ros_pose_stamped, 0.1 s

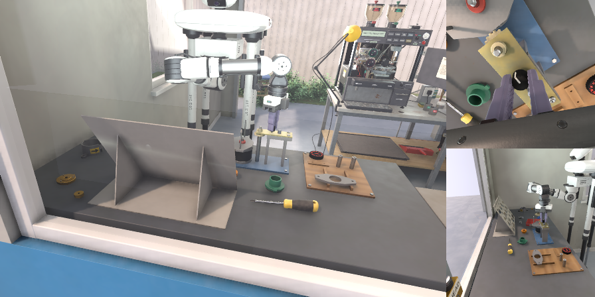R 555 308 161, 0 0 -100, -93 38 0, 20. Base. Camera 1536 324 517, -89 -18 -43, -22 97 4
pose: {position: {x: 0.5548, y: 0.3079, z: 0.1614}, orientation: {x: 0.559, y: -0.829, z: -0.001, w: 0.002}}
gripper: {position: 0.0198}
base: {forward: 0.0000, left: 0.0000, turn_left: 0.000}

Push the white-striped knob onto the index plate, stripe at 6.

pose: {position: {x: 0.5547, y: 0.3080, z: 0.1552}, orientation: {x: 0.559, y: -0.829, z: -0.001, w: 0.002}}
gripper: {position: 0.0068}
base: {forward: -0.0001, left: 0.0000, turn_left: 0.000}
